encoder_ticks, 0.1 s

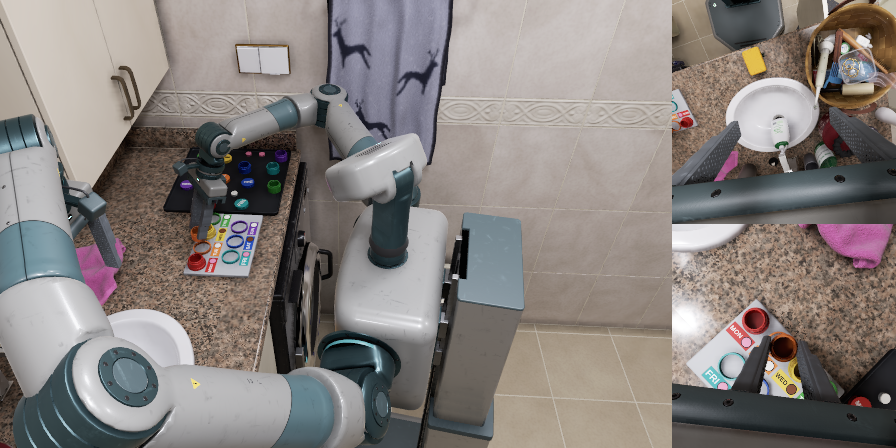R joints 93 62 -86 117 -90 75 9, 580 -281 959, 24 25 -94, 73 -68 0, 38. L joints 153 35 -118 96 -41 100 -128, 476 217 1300, 0 0 -100, 0 100 0, 128. Torso joints 646. Base. Camera -9 654 1918, 17 -72 -67, -98 -22 -1
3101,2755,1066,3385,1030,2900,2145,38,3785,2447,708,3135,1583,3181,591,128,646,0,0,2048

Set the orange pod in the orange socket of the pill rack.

3092,2752,1066,3391,1026,2892,2148,32,3785,2448,708,3135,1583,3180,591,128,646,0,0,2048
